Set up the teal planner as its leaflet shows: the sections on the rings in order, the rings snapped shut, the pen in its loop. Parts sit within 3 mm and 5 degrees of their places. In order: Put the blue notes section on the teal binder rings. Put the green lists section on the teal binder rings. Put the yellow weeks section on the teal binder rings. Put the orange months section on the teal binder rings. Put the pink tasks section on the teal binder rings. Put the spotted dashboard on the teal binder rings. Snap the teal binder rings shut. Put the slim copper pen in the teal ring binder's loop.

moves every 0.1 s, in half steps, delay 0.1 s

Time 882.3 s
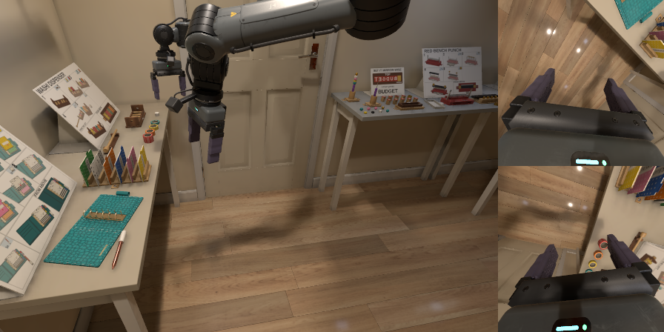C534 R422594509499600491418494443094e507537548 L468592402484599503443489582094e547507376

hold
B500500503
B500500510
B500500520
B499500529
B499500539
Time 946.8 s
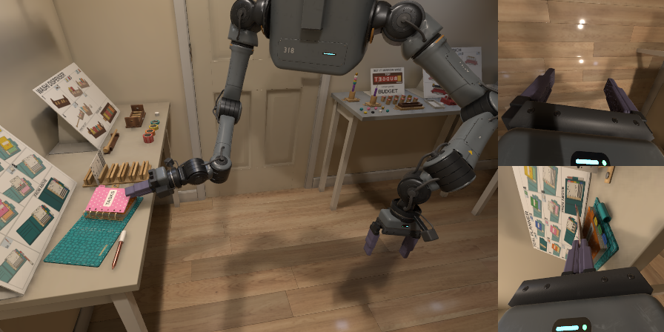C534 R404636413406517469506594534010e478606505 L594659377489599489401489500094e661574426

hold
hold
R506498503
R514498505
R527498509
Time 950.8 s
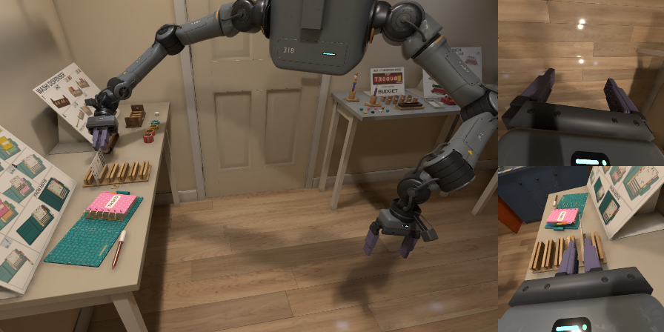C534 R366626460516542411402500482016e419549550 L594659377489599489401489500094e661574426

R500522500
R497510500
R499504501
hold
hold
hold
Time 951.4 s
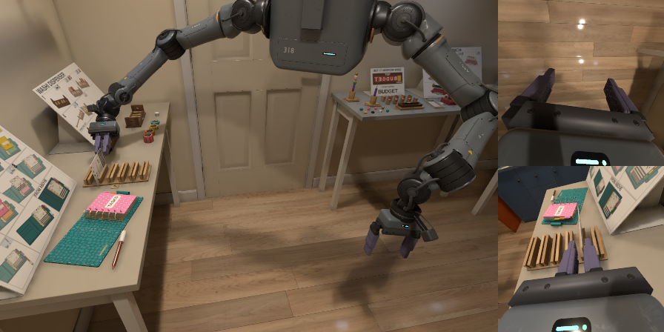C534 R366630460516543411402500483016e420553548 L594659377489599489401489500094e661574426

R500500500500500500484
hold
hold
hold
hold
hold
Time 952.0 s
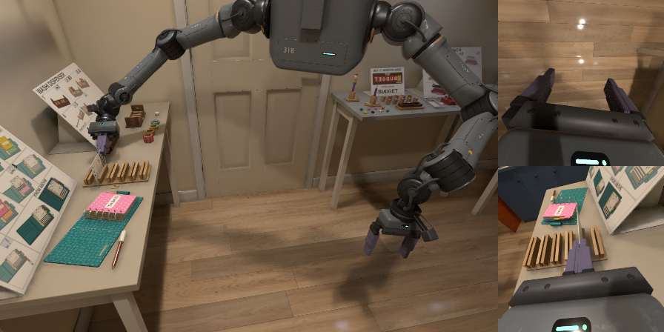C534 R366630460516543411401500483000e420553548 L594659377489599489401489500094e661574426

R500494500
R500484500
R501470501
R501458501
R503454497497504497500
R505456491491512492500
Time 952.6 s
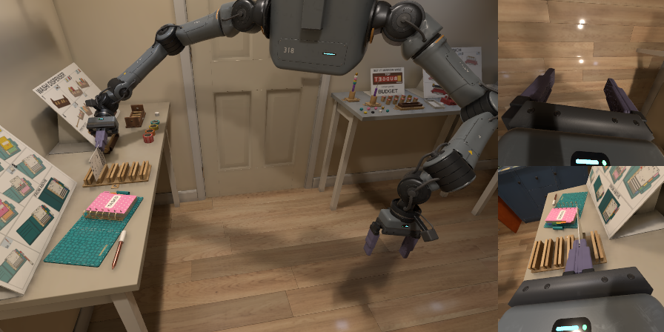C534 R366624460515543411401500483000e419548551 L594659377489599489401489500094e661574426

R508464486488520486500
R512470478485526483500
R515474476483528483500
R518478473481528482500
R520484470483530481500
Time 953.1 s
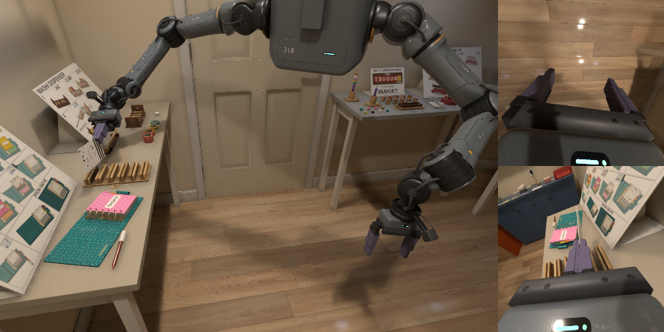C534 R369614456502531405401511501000e420543556 L594659377489599489401489500094e661574426

R522490468484530482500
R523494467483528483500
R526496464483528483500
R529500464484530482500
R529502464484530482500
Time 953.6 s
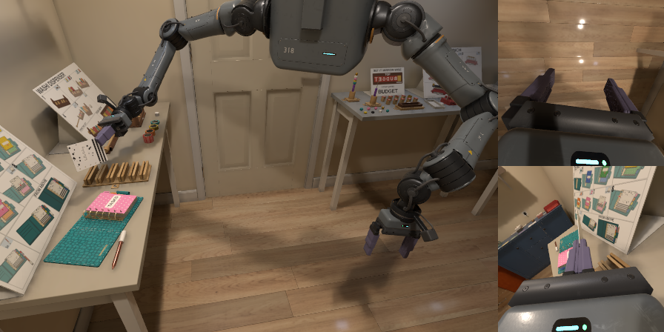C534 R375611446479517404408530525000e422547558 L594659377489599489401489500094e661574426

R530504462483528483500
R532506461483528483500
R532508461483530481500
R532510461484530482500
R533514462484528482500
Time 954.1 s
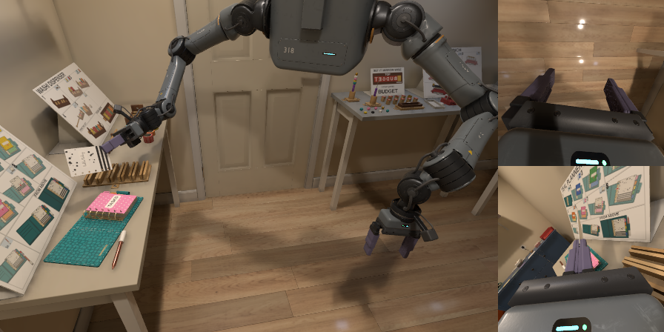C534 R383613436455508411425551543000e428564558 L594659377489599489401489500094e661574426

R533514462483528483500
R532516464483528483500
R532518464484530482500
R529518467484530482500
R529518467484528482500
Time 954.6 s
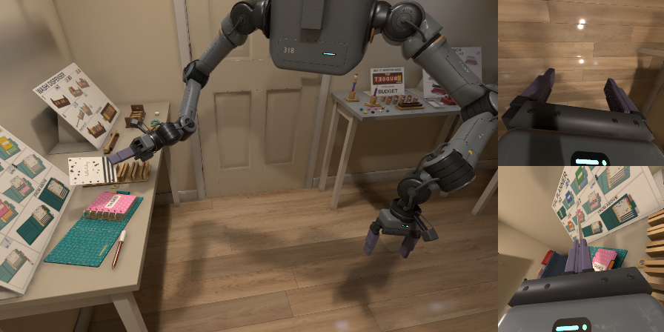C534 R392617426433505426448569551000e443587547 L594659377489599489401489500094e661574426

R529520470483528483500
R528522471483530483500
R525522474484530482500
R523522475483530481500
R519524480484530482500
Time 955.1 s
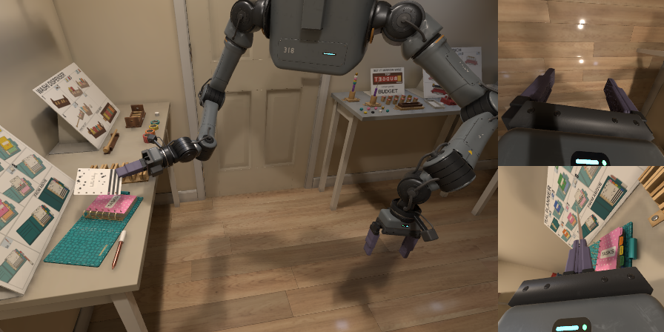C534 R400623417416507446476584549000e461603528 L594659377489599489401489500094e661574426

R519524483484530482500
R515524487485526483500
R512526490487522485500
R507524496490516490500
R504522498496508496500
